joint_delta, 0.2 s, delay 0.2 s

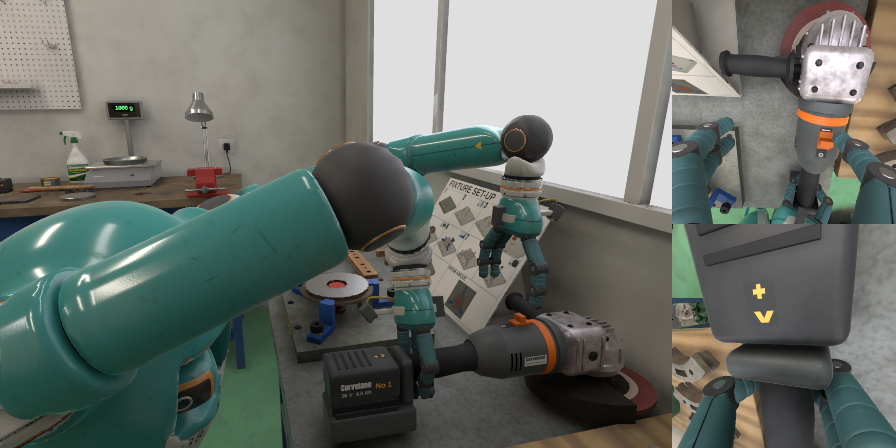R joints 148 17 -105 83 -66 87 160, 452 60 57, 11 -37 -92, -26 88 -39, 0, tips 0 -7 141, 12 0 143, -12 0 144. L joints 131 60 -79 74 -75 101 -27, 601 192 175, -1 0 -100, 33 -94 0, 108, tips 0 63 145, 12 -62 147, -12 -63 146. Torso joints 344. Base. Camera 398 -487 455, -12 96 -26, 99 12 -1

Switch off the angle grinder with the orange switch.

R504508507506503499501500t500513493i500490495m500486493 L500502500504500500503501t500500500i500500500 B500500500
